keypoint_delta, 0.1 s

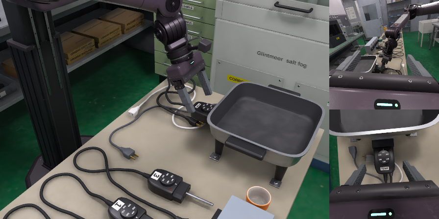R 94 529 750, 39 88 -26, -55 0 -83, 88. L 163 246 1071, -37 7 -92, -89 25 38, 110. Camera 607, 0 60 80, 100 0 0

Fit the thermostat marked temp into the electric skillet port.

R479459515503500503495499494 L499499500
